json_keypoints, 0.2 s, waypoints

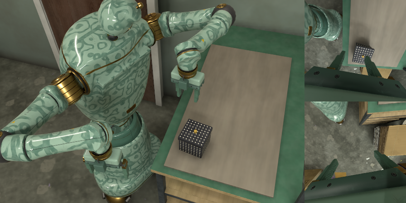R 418 -340 190, 0 1 -100, 87 50 1, 110. L 433 65 228, 1 1 -100, 97 24 1, 60. Camera 927 -596 1121, -48 46 -74, 74 67 -7
{"right": {"points": [417.8, -340.4, 310.2, 361.9, -372.1, 189.9, 474.4, -307.1, 190.6]}, "left": {"points": [431.5, 63.3, 348.2, 471.3, 74.3, 228.7, 393.9, 55.6, 227.7]}}

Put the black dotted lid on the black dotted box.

{"done": true}
